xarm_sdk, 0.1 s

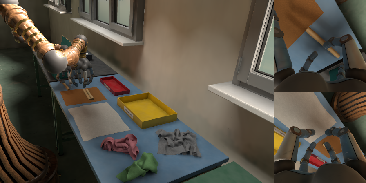R 469 -242 219, 0 0 -100, 0 100 0, 54, tips 0 -37 179, 36 0 179, 0 36 179, -36 0 179. L 478 242 48, 0 0 -100, -100 -1 0, 34, tips 0 27 163, 146 0 157, 0 -27 163, -141 0 162. Base. Camera 49 -1652 808, 48 78 -40, 87 -50 6
right.set_servo_cartesian([469.0, -242.3, 219.4, 180.0, -0.1, -180.0])
right.set_gripper_position(233)
right.move_thumb(0.0, -37.0, 178.6)
right.move_index(36.4, 0.0, 178.8)
right.move_middle(0.0, 36.2, 179.0)
right.move_ring(-36.2, 0.0, 179.0)
left.set_servo_cartesian([478.4, 242.3, 48.1, -179.7, -0.1, -89.7])
left.set_gripper_position(148)
left.move_thumb(0.0, 26.8, 162.5)
left.move_index(146.2, 0.1, 157.3)
left.move_middle(0.1, -26.9, 162.7)
left.move_ring(-140.6, 0.2, 162.3)
base.move(0.0, 0.0, 0.0)

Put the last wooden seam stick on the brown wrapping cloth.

right.set_servo_cartesian([469.2, -242.5, 219.3, 180.1, -0.1, -180.0])
right.set_gripper_position(234)
right.move_thumb(0.0, -37.4, 178.5)
right.move_index(36.7, 0.0, 179.0)
right.move_middle(0.0, 36.6, 179.1)
right.move_ring(-36.6, 0.0, 179.1)
left.set_servo_cartesian([473.1, 260.0, 36.5, -180.2, 0.1, -89.4])
left.move_middle(0.1, -26.3, 162.8)
left.move_ring(-143.7, 0.2, 159.2)
base.move(0.1, 0.0, 0.0)
